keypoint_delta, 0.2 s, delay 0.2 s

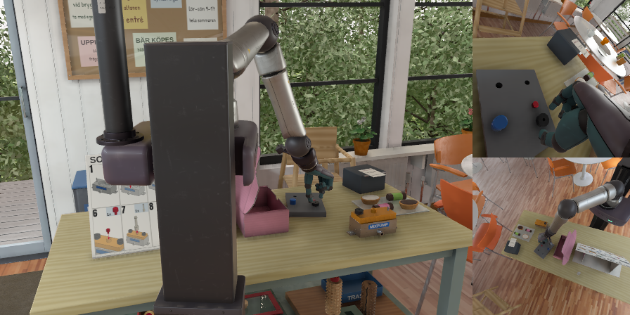R 260 535 1322, 0 100 0, 76 0 65, 24, tips 14 20 124, 15 75 126, 7 43 74, -10 40 66, -21 39 60. Base. Camera 589, -1 28 96, 100 2 0

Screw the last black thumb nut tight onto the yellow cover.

R499519501504499504497499498t500500500i500500499m500500500r500499499l500500500 B500500500
